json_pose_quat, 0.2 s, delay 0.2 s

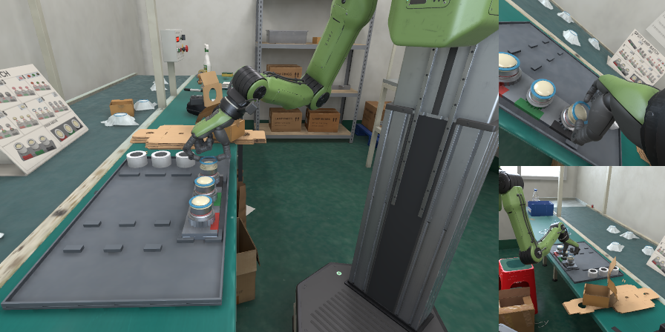R 430 -315 839, 0 -1 -100, 84 -53 1, 26, tips 16 19 107, 17 75 108, 6 44 63, -10 42 56. Base. Camera 768 290 1150, -56 -71 -43, -79 61 1
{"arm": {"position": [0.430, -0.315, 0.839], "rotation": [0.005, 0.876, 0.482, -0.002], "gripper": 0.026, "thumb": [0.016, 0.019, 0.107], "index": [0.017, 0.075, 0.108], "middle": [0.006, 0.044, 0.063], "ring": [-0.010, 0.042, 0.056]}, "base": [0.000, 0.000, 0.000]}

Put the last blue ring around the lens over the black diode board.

{"arm": {"position": [0.431, -0.313, 0.836], "rotation": [0.003, 0.876, 0.483, -0.001], "gripper": 0.010, "thumb": [0.016, 0.025, 0.105], "index": [0.017, 0.068, 0.106], "middle": [0.006, 0.045, 0.063], "ring": [-0.010, 0.043, 0.056]}}
